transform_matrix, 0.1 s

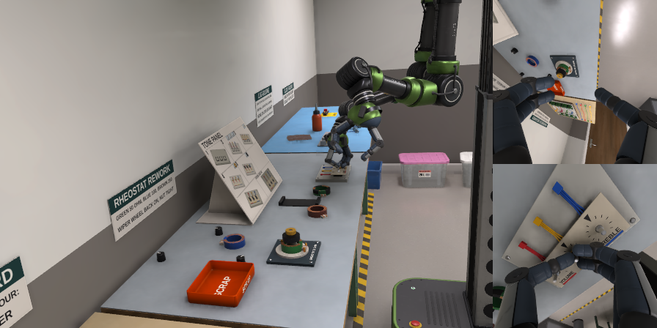R 442 35 29, -2 -1 -100, -67 -74 2, 0, tips 0 -9 128, 12 6 130, -12 9 132. L 344 558 229, 31 39 -87, -94 24 -23, 56, tips 0 37 134, 12 -36 136, -12 -36 136. Base. Camera 227 1777 572, 32 -91 -28, -95 -30 -9
right matrix: 0.740 -0.672 -0.017 0.442 -0.673 -0.740 -0.011 0.035 -0.005 0.019 -1.000 0.029; gripper: 0.000; thumb: 0.000 -0.009 0.128; index: 0.012 0.006 0.130; middle: -0.012 0.009 0.132
left matrix: -0.120 -0.943 0.310 0.344 -0.889 0.241 0.389 0.558 -0.441 -0.229 -0.868 0.229; gripper: 0.056; thumb: 0.000 0.037 0.134; index: 0.012 -0.036 0.136; middle: -0.012 -0.036 0.136
base: 0.000 0.000 0.000

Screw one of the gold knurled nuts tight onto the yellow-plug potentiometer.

right matrix: 0.658 -0.753 -0.002 0.443 -0.753 -0.658 -0.004 0.035 0.001 0.004 -1.000 0.029; thumb: 0.000 -0.004 0.126; index: 0.012 0.004 0.129; middle: -0.012 0.004 0.128
left matrix: -0.121 -0.943 0.310 0.344 -0.889 0.242 0.389 0.557 -0.442 -0.229 -0.867 0.229; gripper: 0.055; thumb: 0.000 0.036 0.134
